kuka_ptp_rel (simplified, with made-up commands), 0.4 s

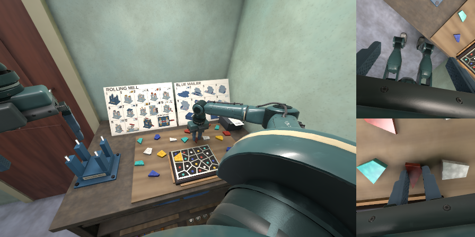R joints 42 76 -55 92 79 -79 36, 409 -475 35, 0 0 -100, -38 -92 0, 23. L joints 112 21 -85 94 -68 101 -104, 414 44 336, 0 0 -100, 0 -100 0, 110. Torso joints 408. Base. Head -41 35. Camera 96 -58 533, 62 -54 -57, -66 -75 0

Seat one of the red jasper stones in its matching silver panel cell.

R: PTP_REL {A1 0.78, A2 1.16, A3 0.69, A4 2.08, A5 0.71, A6 -1.60, A7 -0.99}
R: GRIP(0.0)
L: PTP_REL {A1 0.01, A2 0.08, A3 0.02, A4 0.11, A5 0.02, A6 -0.01, A7 0.04}
